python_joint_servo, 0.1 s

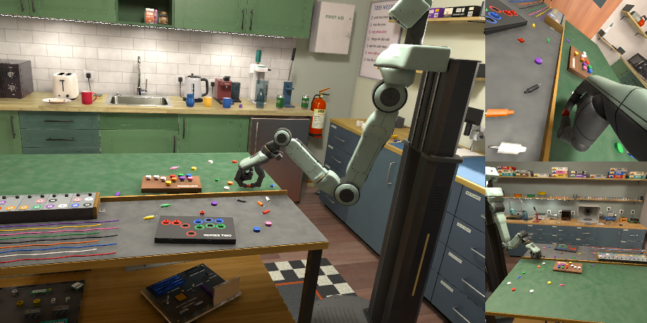R joints 16 7 122 8 -93 -10, 563 -92 24, 0 0 -100, 100 -5 0, 3, tips 22 39 128, 24 70 130, 8 52 78, -13 50 70. Torso joints 607. Base. Camera 613 1391 630, -1 -95 -31, -100 -1 7
arm.servo_j([0.284, 0.119, 2.138, 0.138, -1.625, -0.177])
arm.gripper.move(0.003)
arm.move_thumb(0.022, 0.039, 0.128)
arm.move_index(0.024, 0.070, 0.130)
arm.move_middle(0.008, 0.052, 0.078)
arm.move_ring(-0.013, 0.050, 0.070)
torso.move(0.607)
base.move(0.000, 0.000, 0.000)

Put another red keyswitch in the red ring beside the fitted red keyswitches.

arm.servo_j([0.198, 0.178, 2.131, 0.097, -1.679, -0.125])
arm.gripper.move(0.000)
arm.move_thumb(0.022, 0.043, 0.127)
arm.move_index(0.025, 0.066, 0.128)
arm.move_middle(0.008, 0.053, 0.077)
arm.move_ring(-0.013, 0.051, 0.067)
